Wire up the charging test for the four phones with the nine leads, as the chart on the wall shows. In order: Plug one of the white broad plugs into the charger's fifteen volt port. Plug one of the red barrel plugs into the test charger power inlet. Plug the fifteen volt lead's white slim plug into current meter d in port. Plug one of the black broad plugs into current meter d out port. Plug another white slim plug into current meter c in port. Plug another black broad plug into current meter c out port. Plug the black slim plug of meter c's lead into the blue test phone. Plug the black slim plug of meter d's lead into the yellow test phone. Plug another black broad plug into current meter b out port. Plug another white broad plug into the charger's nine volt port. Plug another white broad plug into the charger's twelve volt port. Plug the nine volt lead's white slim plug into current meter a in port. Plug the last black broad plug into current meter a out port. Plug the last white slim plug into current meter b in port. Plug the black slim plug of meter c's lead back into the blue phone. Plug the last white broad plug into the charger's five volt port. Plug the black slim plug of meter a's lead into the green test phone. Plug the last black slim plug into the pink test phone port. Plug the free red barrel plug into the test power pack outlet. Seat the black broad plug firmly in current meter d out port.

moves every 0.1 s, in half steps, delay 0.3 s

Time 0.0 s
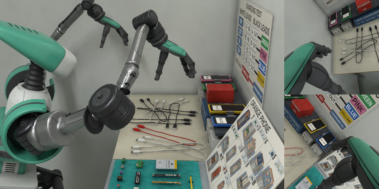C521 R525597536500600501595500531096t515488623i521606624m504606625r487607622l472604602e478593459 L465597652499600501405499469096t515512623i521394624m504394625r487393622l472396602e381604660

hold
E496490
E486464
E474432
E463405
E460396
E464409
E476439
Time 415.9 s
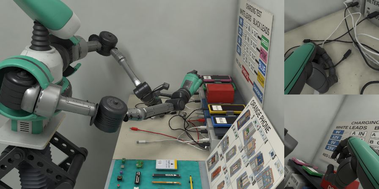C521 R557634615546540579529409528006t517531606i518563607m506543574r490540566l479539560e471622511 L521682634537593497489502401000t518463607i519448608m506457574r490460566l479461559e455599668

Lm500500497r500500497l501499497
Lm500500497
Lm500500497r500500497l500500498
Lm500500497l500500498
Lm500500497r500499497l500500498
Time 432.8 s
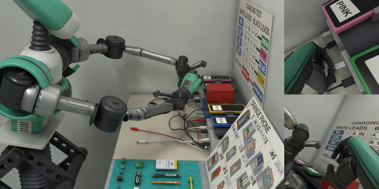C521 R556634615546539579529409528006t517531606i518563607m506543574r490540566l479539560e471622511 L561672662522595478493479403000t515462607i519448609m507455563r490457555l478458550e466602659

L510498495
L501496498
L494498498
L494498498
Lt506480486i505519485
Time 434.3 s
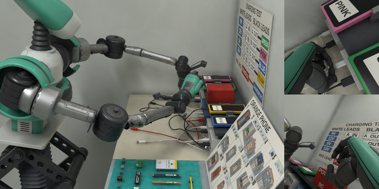C521 R556631602546538581528408527006t517531606i518563607m506543574r490540566l479539560e472623499 L561672662523595477493479403000t518463606i519444607m506456569r490459562l479460555e465602659

R497524405508492497500 L451454440497496497500m500500502r500500501l500500502
R501528425507492498500 L466464410497494495500i500501500
R503526447506494500500 L480476391495494493500m500501501
R502516473 L475488384492492494500e515492489
L460494387492492494500
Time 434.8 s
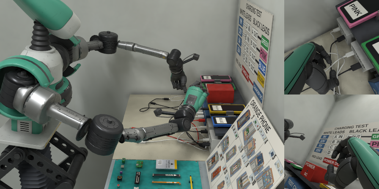C521 R554633576543530585524405522006t517531606i518563607m506543574r490540566l479539560e469623478 L550661654525594477494478403007t518469606i518437608m506456573r490460566l478460559e457598666

L449496391495492493500
L445500392495492493500
L443502391494494495500
L443502391494494495500
L445502392495492493500
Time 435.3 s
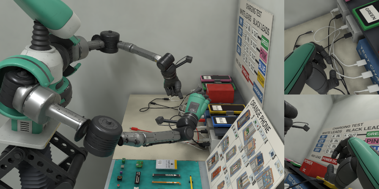C521 R554636571541529587523405521006t517531606i518563607m506543574r490540566l479539560e469623475 L541658624534591475500473404007t518469606i518437608m506457574r490460566l478460559e459597665

L445502392495492493500e541508459
L443506391495492493500e546510450
L445512392495492493500e547514442
L447518396495494493500e545518438
L448522403494494495500
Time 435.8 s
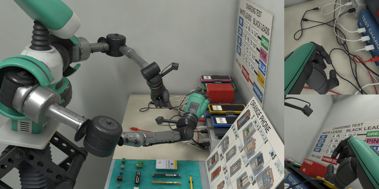C521 R554636571541529587523405521006t517531606i518563607m506543574r490540566l479539560e469623475 L526659596541587473505469405007t518469606i518437608m506457574r490460566l478460559e467599658

L458522422495494496500
L470516446497496497500
L484508473
L494502492
L500500500500500500500
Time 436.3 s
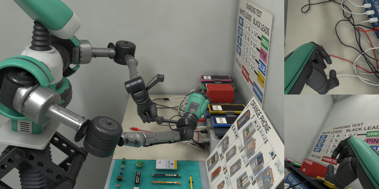C521 R554636571541529587523405521006t517531606i518563607m506543574r490540566l479539560e469623475 L514663571548584473509465407007t518469606i518437608m506457574r490460566l478460559e478604641

hold
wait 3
R499498502
hold
hold
hold
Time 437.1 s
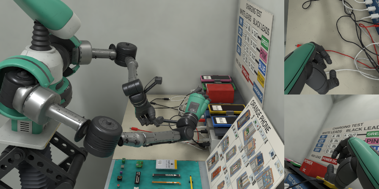C521 R554636571541529587523405521006t517531606i518563607m506543574r490540566l479539560e469623475 L513664569548583473509464407007t518469606i518437608m506457574r490460566l478460559e479605638

R492496467501498498500 L517500517509514502500t500499500i500501500
R486494430503496497500 L536502538517530504500t500496499i500504499m500500498r500500498l501500499
R479492398505496497500 L554502554527542505500t500499500i500501500m500500501r500500499l501501500
R475490384507494495500 L562506563534548503500m500500501r500500501
R473492374507492495500 L565520566534550500500r500500501l500500501
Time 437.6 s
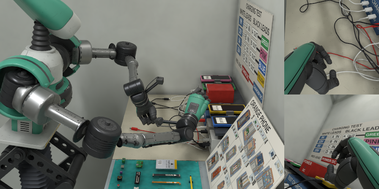C521 R553636566540528587523405520006t517531606i518563607m506543574r490540566l479539560e468623473 L515664572545585473503469405006t518469606i518438608m506457574r490460566l478460559e479605639

R473496374507490495500 L560534562533546499500
R472502376507490495500 L545538549527536496500
R472506382505490497500 L530534533517524496500
R477506404505492497500 L514520515508512497500
R485504432504492498500 L503506505
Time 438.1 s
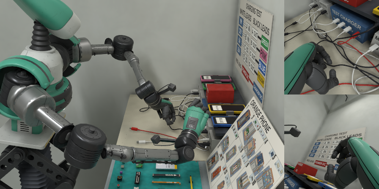C521 R546634535536522591518403516006t517531606i518563607m506543574r490540566l479539560e459619455 L530670588534592482463496407005t518468606i518438608m506457574r490460566l479461559e475600647

R491502464
hold
hold
hold
L504510493500506500500t500502500i500498500
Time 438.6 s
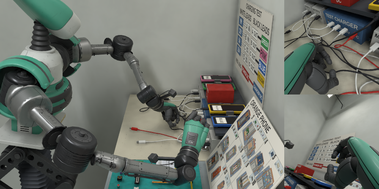C521 R542635516532519593515402514006t517531606i518563607m506543574r490540566l479539560e454618448 L533674591535593485455502411005t518468606i518438608m506457574r490460566l479461559e474600648

L508520488499510502500
L505526491499508502500
R500500500 L503526497
L500522500
L500516500
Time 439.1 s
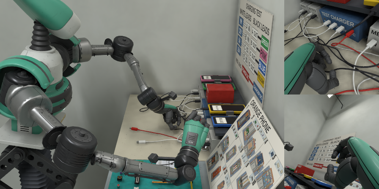C521 R542635517531518593515402514006t517531606i518563607m506543574r490540566l479539560e454618448 L534677590533593483452501413007t518469606i518437608m506457574r490460566l479461559e475601648

L499512502
L499508502
hold
hold
Lt500495500i501505500
